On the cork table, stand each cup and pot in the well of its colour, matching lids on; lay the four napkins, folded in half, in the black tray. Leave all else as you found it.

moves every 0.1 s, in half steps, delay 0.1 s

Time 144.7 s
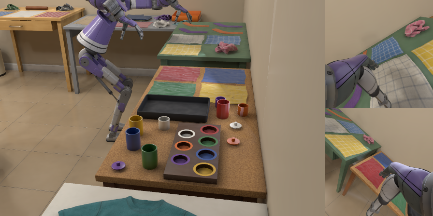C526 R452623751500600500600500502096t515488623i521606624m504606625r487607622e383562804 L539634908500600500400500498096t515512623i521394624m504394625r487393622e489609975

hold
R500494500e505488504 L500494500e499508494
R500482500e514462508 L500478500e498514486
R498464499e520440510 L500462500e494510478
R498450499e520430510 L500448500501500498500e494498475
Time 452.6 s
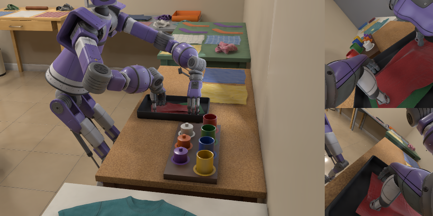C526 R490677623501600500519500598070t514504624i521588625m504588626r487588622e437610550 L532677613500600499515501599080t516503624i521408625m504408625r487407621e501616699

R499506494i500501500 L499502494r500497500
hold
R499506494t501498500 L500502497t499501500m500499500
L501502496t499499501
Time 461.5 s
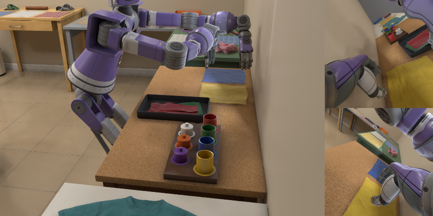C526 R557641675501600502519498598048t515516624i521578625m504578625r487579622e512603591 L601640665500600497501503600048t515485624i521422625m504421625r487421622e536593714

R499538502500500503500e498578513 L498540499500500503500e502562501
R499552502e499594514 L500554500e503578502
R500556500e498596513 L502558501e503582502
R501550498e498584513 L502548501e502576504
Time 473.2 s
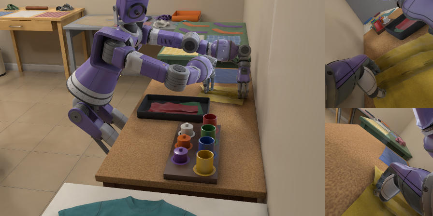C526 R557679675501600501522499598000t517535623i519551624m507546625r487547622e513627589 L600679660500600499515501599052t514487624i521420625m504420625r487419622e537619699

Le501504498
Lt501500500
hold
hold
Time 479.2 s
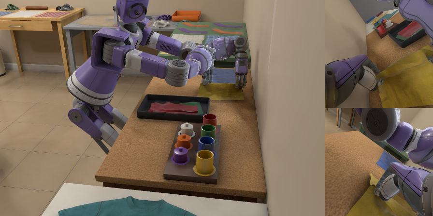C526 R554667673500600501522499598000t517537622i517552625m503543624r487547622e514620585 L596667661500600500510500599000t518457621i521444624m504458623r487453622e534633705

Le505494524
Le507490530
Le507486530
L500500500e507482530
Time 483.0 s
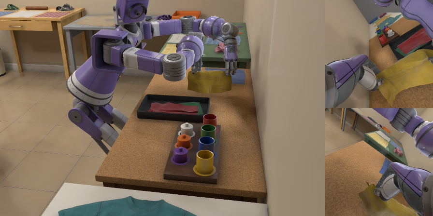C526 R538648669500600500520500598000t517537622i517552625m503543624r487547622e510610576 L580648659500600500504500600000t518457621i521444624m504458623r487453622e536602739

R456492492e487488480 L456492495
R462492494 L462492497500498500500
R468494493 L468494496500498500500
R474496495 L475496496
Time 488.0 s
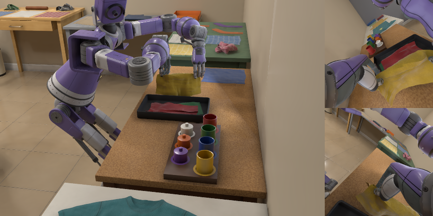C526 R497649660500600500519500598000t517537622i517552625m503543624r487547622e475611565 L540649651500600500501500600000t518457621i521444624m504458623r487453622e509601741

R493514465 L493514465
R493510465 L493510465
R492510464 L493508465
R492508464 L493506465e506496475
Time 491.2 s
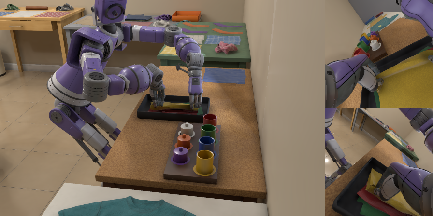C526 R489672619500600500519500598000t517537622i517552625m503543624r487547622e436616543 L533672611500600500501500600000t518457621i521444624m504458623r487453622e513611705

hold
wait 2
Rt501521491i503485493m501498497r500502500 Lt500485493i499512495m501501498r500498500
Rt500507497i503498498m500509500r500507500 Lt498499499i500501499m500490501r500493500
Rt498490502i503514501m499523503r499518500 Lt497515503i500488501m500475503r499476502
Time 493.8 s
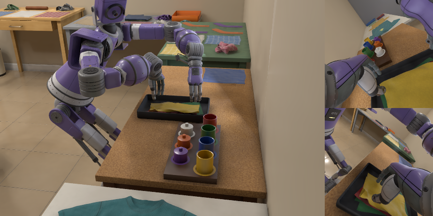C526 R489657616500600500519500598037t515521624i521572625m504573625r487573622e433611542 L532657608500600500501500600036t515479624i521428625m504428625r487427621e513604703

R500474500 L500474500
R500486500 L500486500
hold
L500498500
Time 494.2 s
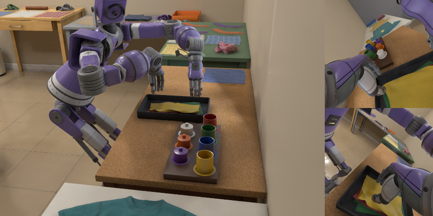C526 R489652616500600500519500598037t515521624i521572625m504573625r487573622e433609542 L532652608500600500501500600036t515479624i521428625m504428625r487427621e513601703

hold
hold
R505500506t500495500i500505500m500505500r500506500 L504500508t500505500i500495500m500495500r500495500
R511500518t500493500i500507500m500507500r500507500 L510500517t500507500i500493500m500493500r500493500
R521500533t500494500 L522500531e503500522
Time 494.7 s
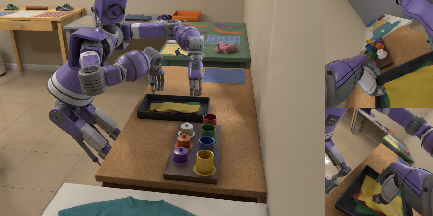C526 R489652617500600500519500598041t515519624i521575625m504575625r487575622e434609542 L533652609500600500501500600041t515481624i521425625m504425625r487425621e513601703

R528500546 L528500543500502500500e503500532
R537500560 L539500559e503500542
R542498571500502500500 L543500567500502500500
R548498580 L550500577500502500500
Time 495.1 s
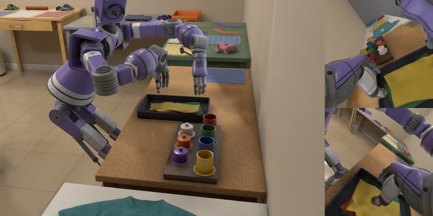C526 R496652627500600500519500598050t515514624i521579625m504580625r487579622e445611546 L539652619500600500502500600050t515486624i521421625m504421625r487420621e514601710

R548500580e588504546 L549500579
R549502579e585500553 L549500579500502500500
R549502579501502498500e578500556 L550502577500502500500
R552506581e573504559 L553506577500504500500
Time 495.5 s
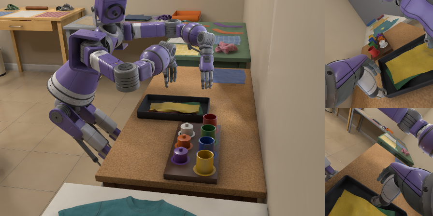C526 R506652644499600500519500598050t515514624i521579625m504580625r487579622e464612555 L549652635500600500504500600050t515486624i521421625m504421625r487420621e514604720

R552512578501502498500e568506566 L553512577
R552518578e561510565 L552518574500504500500
R551522575e556510569 L553522572500504500500
R549524571501502498500 L551524568500504500500
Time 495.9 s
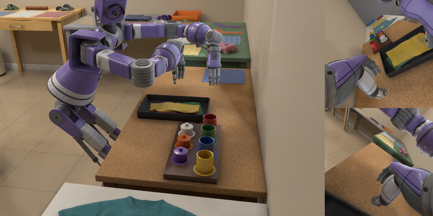C526 R516655660500600500520500598050t515514624i521579625m504580625r487579622e479613569 L560655651500600499506501600050t515486624i521421625m504421625r487420621e513607727

R549522569 L551522565500504500500
R540520557 L539520554
R531516545 L532516544501502498500
R522512531500502500500 L523512530501502498500
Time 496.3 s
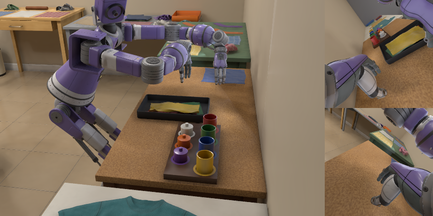C526 R526660674500600500521500598050t515514624i521579625m504580625r487579622e488616583 L570659663500600499509501600050t515486624i521421625m504421625r487420621e513610726

R516508522 L516508519
R507504510 L507502508
hold
L502500501
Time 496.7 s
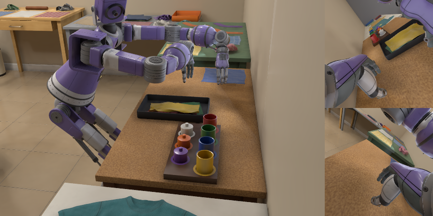C526 R528661678500600500522500598050t515514624i521579625m504580625r487579622e490617588 L572661667500600499510501600050t515486624i521421625m504421625r487420621e513611724

hold
L500500500
hold
hold
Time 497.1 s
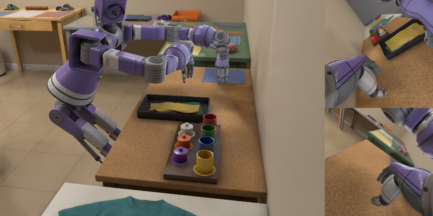C526 R528661677500600500522500598050t515514624i521579625m504580625r487579622e490617588 L572661667500600499510501600050t515486624i521421625m504421625r487420621e513611724

hold
B502503500
B504508500
B506515500
B509521500
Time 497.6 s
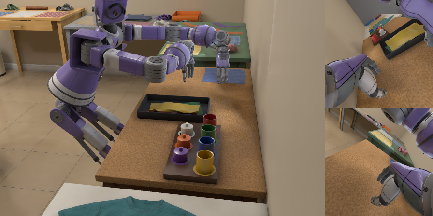C526 R529661679500600500522500598050t515514624i521579625m504580625r487579622e491617589 L574660668500600499509501600050t515486624i521421625m504421625r487420621e514611725

B511527499
B513531499
R502500501 B514534499
B515536500
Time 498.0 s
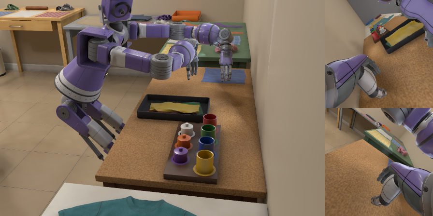C526 R536661689500600500522500597050t515514624i521579625m504580625r487579622e497617599 L580661678500600499510501600050t515486624i521421625m504421625r487420621e520611735

B515537500
B515537500
B515536499
B515534499
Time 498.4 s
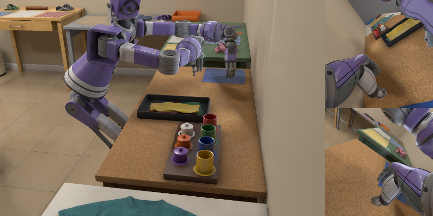C526 R545661703500600500522500597050t515514624i521579625m504580625r487579622e506617612 L589660692500600499510501600050t515486624i521421625m504421625r487420621e529611748

B513531500
B511527500
B509521500
B507516500
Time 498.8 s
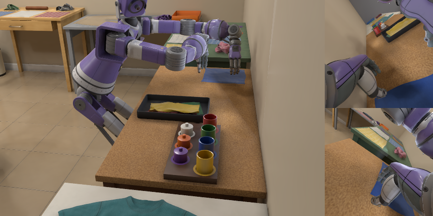C526 R552661715500600500522500597050t515514624i521579625m504580625r487579622e513617624 L596661704500600499510501600050t515486624i521421625m504421625r487420621e537611760

B504510500
hold
B501501500
B501501500
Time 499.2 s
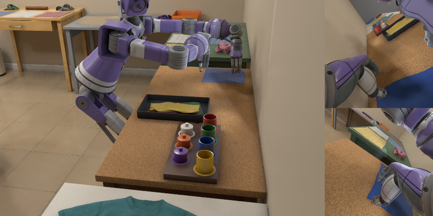C526 R554661718500600500522500597050t515514624i521579625m504580625r487579622e516617629 L599661707500600499510501600050t515486624i521421625m504421625r487420621e539611764

B501502500
B501503500
B502504500
B502505500
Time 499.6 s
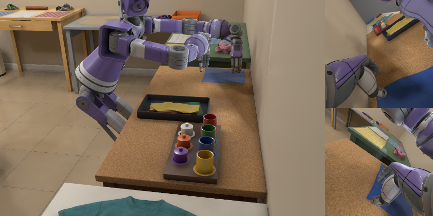C526 R555661718500600500522500597050t515514624i521579625m504580625r487579622e517617629 L599660708500600499510501600050t515486624i521421625m504421625r487420621e540611765

B502506500
B503507500
B503508499
B503508499
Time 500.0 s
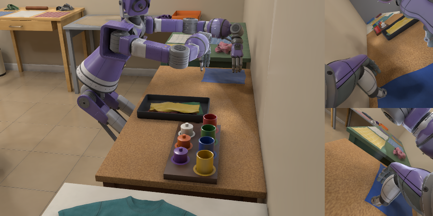C526 R556661721500600500522500597050t515514624i521579625m504580625r487579622e518617631 L600660710500600499510501600050t515486624i521421625m504421625r487420621e541611767

B503508500
B504509500
B504509500
B504510500
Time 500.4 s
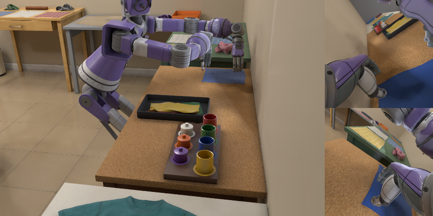C526 R558661724500600500523500597050t515514624i521579625m504580625r487579622e520617634 L602660713500600499510501599050t515486624i521421625m504421625r487420621e543611770

B504510500
B505510500
B505510500
B504511500
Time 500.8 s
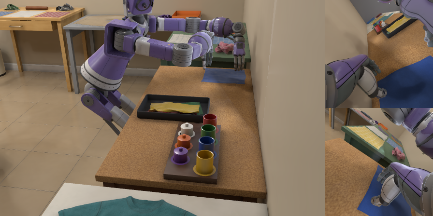C526 R561661727500600500523500597050t515514624i521579625m504580625r487579622e522617638 L605660716500600499510501600050t515486624i521421625m504421625r487420621e546611774

B504511500
B504510500
B504510500
B504510500
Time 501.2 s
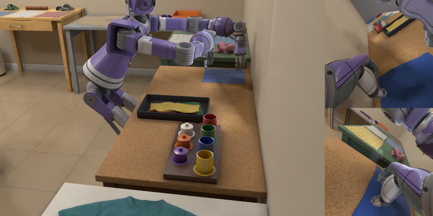C526 R563661731500600500523500597050t515514624i521579625m504580625r487579622e525617642 L607661721500600499510501600050t515486624i521421625m504421625r487420621e548611778

B504510500
B504509500
B504509499
B504508499
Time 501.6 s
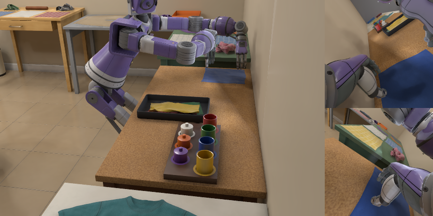C526 R566661735500600500523500597050t515514624i521579625m504580625r487579622e527617646 L610661724500600499510501599050t515486624i521421625m504421625r487420621e551611781

B503508500
B503507500
B503506500
B502505500
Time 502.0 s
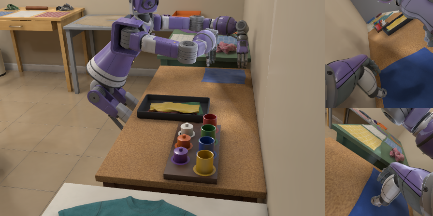C526 R567661738500600500523500597050t515514624i521579625m504580625r487579622e529617648 L612661727500600499510501599050t515486624i521421625m504421625r487420621e553611784

B502505500
B501504500
B501503500
hold
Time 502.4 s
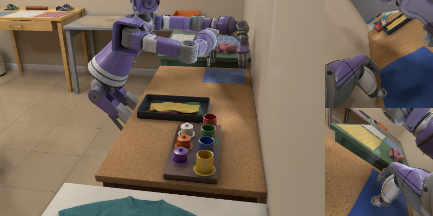C526 R569661739500600500523500597050t515514624i521579625m504580625r487579622e530617650 L613661728500600499510501599050t515486624i521421625m504421625r487420621e554611786

hold
hold
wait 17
R500510503 L500510503
R501522506 L502522507
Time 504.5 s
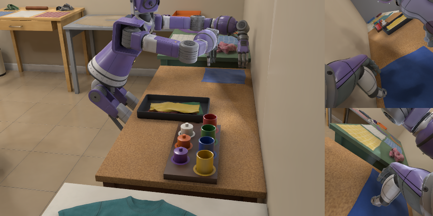C526 R569661740500600500523500597050t515514624i521579625m504580625r487579622e530617651 L613661729500600499510501599050t515486624i521421625m504421625r487420621e554611786

R503538510 L503538512
R505548514 L505548514500502500500
R504554515500498500500 L504554515
R502548514501498498500 L504550515
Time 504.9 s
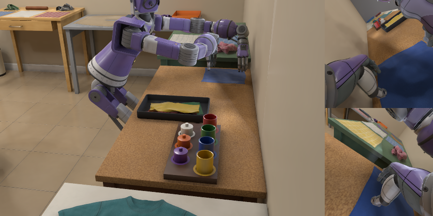C526 R569669742500600500523500597050t515514624i521579625m504580625r487579622e530621652 L614669731500600499511501599050t515486624i521421625m504421625r487420621e554615786

R503540510 L503540512
R501526506 L502526507
R500516503 L500516503
R500514500 L499514502502500501500
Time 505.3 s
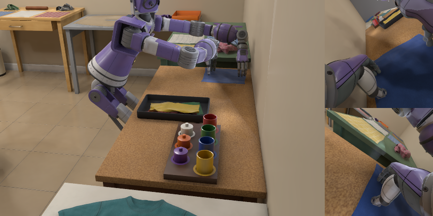C526 R570676743500600501522499598050t515514624i521579625m504580625r487579622e530625655 L614676733500600499511501599050t515486624i521421625m504421625r487420621e553619784

R500512500 L500512500
R500512500 L500512500
R500510500 L500512500
R500510500 L500512500
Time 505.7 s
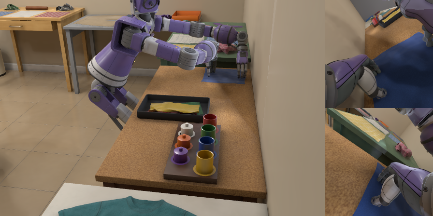C526 R570679744500600501522499598050t515514624i521579625m504580625r487579622e530627655 L614679733500600500511500599050t515486624i521421625m504421625r487420621e553620783

R500508500
L500508500
hold
Rt501501500 Lt500499500
hold
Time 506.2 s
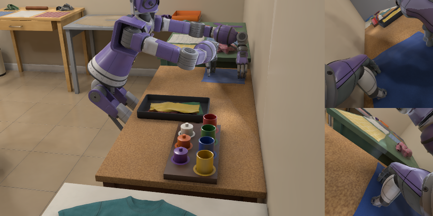C526 R570679744500600500522499598051t514514624i521579625m504579625r487579622e530627656 L614679733500600500511500599050t515487624i521421625m504421625r487420621e553621782

Li500499500m500499501
Rt501504500i500498500m500497500r500497500 Lt500496500i500502500m500502500r500503500
Rt501505500i500495500m500495500r500495500 Lt500494500i500505500m500504500r500505500
Rr500494500 Lm500505500
Ri500496500m500495500r500494500 Li500505500r500505500
Rt501505500i500496500m500495500r500494500 Li500505500m500505500r500505500
Ri500496500m500495500r500494500 Lm500505500r500505500
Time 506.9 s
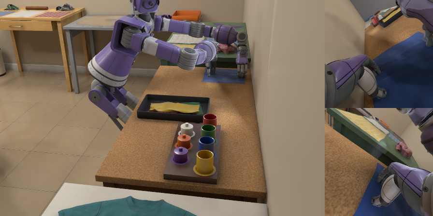C526 R570679744500600500522500598046t514514624i521575625m504575625r487573622e530627655 L614679733500600500511500599046t515486625i521425625m504425625r487425621e553621782

Rt501501500i500496500m500495500r500494500 Lt500495500i500505500r500505500
Ri500496500m500495500r500494500 Lt500494500i500505500m500505500r500505500
Ri500496500m500495500r500494500 Li500505500m500505500r500505500
Ri500496500m500495500r500494500 Lt500493500i500506500m500505500r500505500
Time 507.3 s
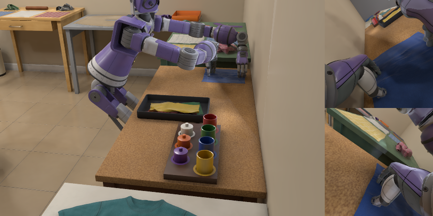C526 R570679744500600500522500598041t515514624i521570625m504570625r487566622e530627656 L614679733500600499511501599040t515484625i521428626m504430625r487432621e553621782

Ri500496500m500495500r500494500 Lt500493500i500506500m500505500r500505500
Ri500496500m500495500r500494500 Lt500492499i500507499m500505500r500505500
Ri500496500m500495500r500494499 L500510503500500500500t500492499i500508499m500505500r500505500
Ri500496500m500495500r500494499 Lt500493499i500508499m500505500r500505500
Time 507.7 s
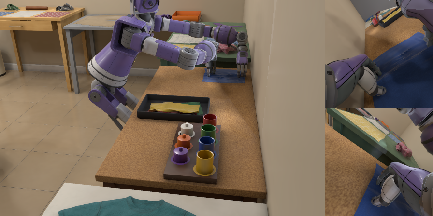C526 R570679744501600501522499598036t515514624i521565625m504565625r487558622e530627656 L614679733500600499511501599031t515480625i521431626m504437625r487438621e553620782

Ri500496500m500495500r500494500 Lm500505500r500505500
Ri500496500m500495500r500495500 Lt500494500i500505500m500505500r500505500
Ri500496500m500494500r501495500 Lt500493500i500505500m500505500r500505500
Ri500496500m500494500r501496500 Li500505500m500505500r500505500
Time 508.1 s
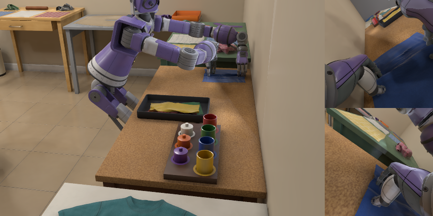C526 R570679744501600501522499598032t515513624i521560625m504560626r487551622e530627656 L614679733500600499511501599022t515478625i521438625m504443625r487444622e553621783

Ri500495500m500494500 Lt500490499i500506500m500505500r500505500
Ri500495500m500494500 Lt500490499i500506500m500505500r500505500
Ri500495500m500497500 Lt500490499i500506500m500505500r500504500
Rt500501500i500495500m500500499 Lt500492500i500507500m500505500r500503500
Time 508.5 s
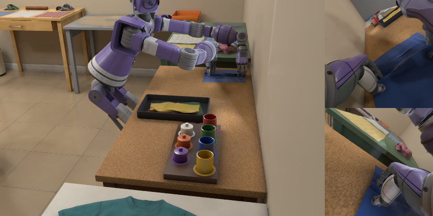C526 R570679744501600501522499598026t515514624i521555625m504554626r488547622e530627655 L614679733500600499511501599010t515472625i521444626m504449625r487450622e553620783

Ri500495499 Lt500494500i500507499m500503500
Rt500505500i500495499m500499500 Lt500493500
Rt501519498i499493497m500496499 Lt500491498i499505498m500503499
Rt502530494i498488494m501492497 Lt502479492i498511495m501506496
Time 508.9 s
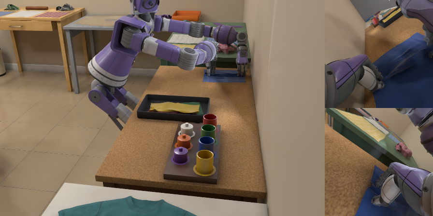C526 R570679744501600501522499598023t515514624i521550625m504554625r488547622e530627655 L614679733500600499511501599000t515467625i521450625m504452626r487453622e553621782

Rt504538489i498483492m501490496 Lt503468486i498518492m501509495
Ri499487494m501491497 Lt504466484i498520490m501509494
Rt503526490i499486493m500492497 Lm501509495
Rt504526490i499485492m500491497
